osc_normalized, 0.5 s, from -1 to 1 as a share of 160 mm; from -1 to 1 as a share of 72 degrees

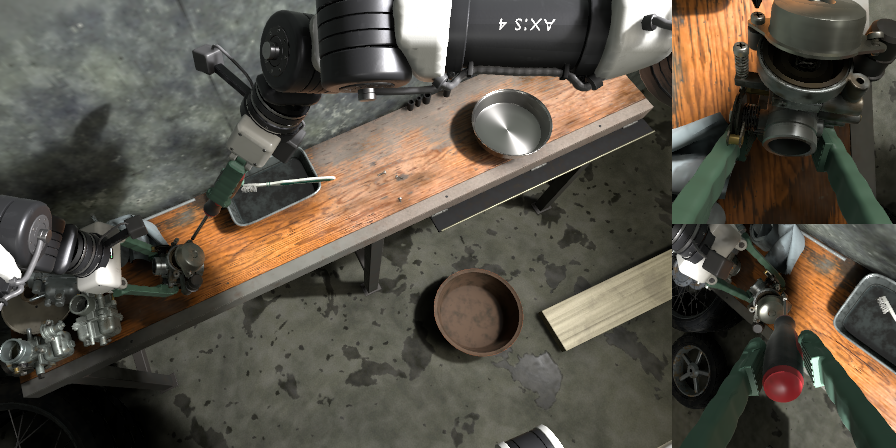R 753 145 241, 10 55 -83, 69 -64 -34, 26. L 763 322 27, -8 -34 -94, -97 22 0, 42. Camera 421 102 805, 35 -11 -93, -42 -91 -5

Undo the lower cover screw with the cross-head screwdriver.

[0.008, 0.007, 0.009, 0.081, 0.437, -0.661, 0.99, 0.000, 0.000, 0.000, 0.000, 0.000, 0.000, 0.46]
